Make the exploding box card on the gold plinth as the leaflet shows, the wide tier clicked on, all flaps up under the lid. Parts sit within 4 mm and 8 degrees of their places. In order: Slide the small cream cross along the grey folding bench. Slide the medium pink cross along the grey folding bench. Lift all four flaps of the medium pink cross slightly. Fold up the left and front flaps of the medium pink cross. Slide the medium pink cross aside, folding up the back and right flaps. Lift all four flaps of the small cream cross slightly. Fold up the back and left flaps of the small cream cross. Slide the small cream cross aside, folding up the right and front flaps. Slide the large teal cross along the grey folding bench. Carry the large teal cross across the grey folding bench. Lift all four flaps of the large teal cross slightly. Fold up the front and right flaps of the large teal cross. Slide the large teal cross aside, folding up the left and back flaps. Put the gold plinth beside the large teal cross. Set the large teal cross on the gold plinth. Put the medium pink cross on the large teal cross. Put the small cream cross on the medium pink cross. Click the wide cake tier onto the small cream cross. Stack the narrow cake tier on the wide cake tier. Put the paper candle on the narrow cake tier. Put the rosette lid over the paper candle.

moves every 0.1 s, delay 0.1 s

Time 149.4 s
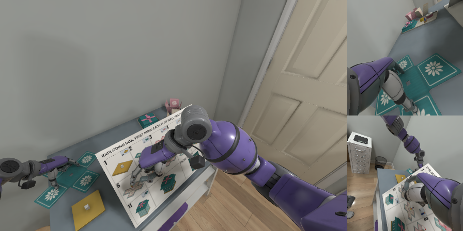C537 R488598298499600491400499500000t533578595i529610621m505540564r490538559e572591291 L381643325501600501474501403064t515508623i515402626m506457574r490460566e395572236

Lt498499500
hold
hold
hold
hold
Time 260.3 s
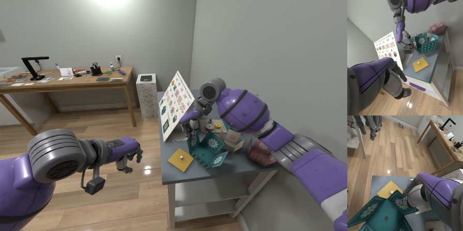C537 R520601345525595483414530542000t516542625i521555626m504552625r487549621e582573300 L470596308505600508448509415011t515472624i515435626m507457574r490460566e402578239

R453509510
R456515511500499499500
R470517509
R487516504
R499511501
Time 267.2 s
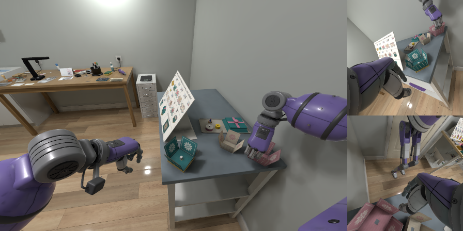C537 R592611332522595524443532424022t515528625i521565626m504565625r487566621e617549277 L470596308505600508448509415011t515472624i515435626m507457574r490460566e402578239

R512501497
hold
hold
hold
hold
R502513503
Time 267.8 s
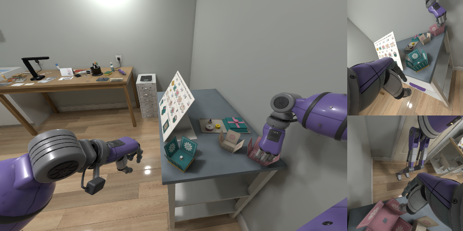C537 R597612331521595524449532420022t515528625i521565626m504565625r487566621e620544274 L470596308505600508448509415011t515472624i515435626m507457574r490460566e402578239

R505525506
R505528507
R504520506500501500500
R502510503
hold
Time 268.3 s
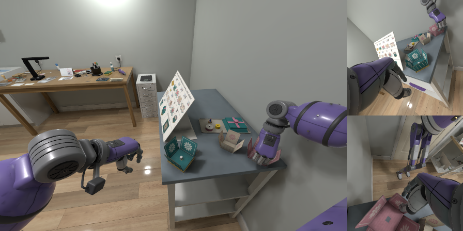C537 R599621333520595524448531420022t515528625i521565626m504565625r487566621e617551276 L470596308505600508448509415011t515472624i515435626m507457574r490460566e402578239

hold
Rt500505500i500496500m500497500r500498500
Rt500507500i500494500m500495500r500496500
Ri500494500r500496500
Rt500506500i500493500m500495500r500496500
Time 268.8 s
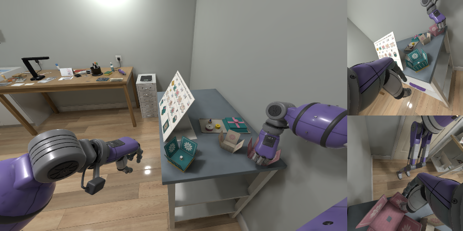C537 R599622333521595524448531421013t515533625i521561626m504562625r487563621e617552276 L470596308505600508448509415011t515472624i515435626m507457574r490460566e402578239

Rt500505500i500494500m500495500r500496500
Rt500505500i500493500m500495500r500496500
Rt500506499i500494499m500495500r500495500
Rm500495500r500495500
Rt500503499i500496499m501500500r500494500
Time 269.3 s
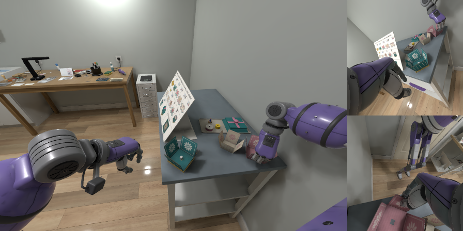C537 R599622333521595524448532421000t515539625i521552626m504555626r487557621e617552276 L470596308505600508448509415011t515472624i515435626m507457574r490460566e402578239

Rt501507498i500495499m501500499r500491500
Rt501512496i499492497m500499498
Rt502514495i499491496m500498498r501498499
R500499500m500498499r501498499
R500490500
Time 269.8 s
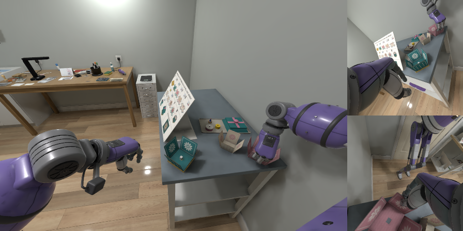C537 R599622333521595524448532421000t515540625i522552626m504553624r487551622e617552276 L470596308505600508448509415011t515472624i515435626m507457574r490460566e402578239

R500479500t501512496i499490497r500498499
R500467500
R500463500
R500473500
hold
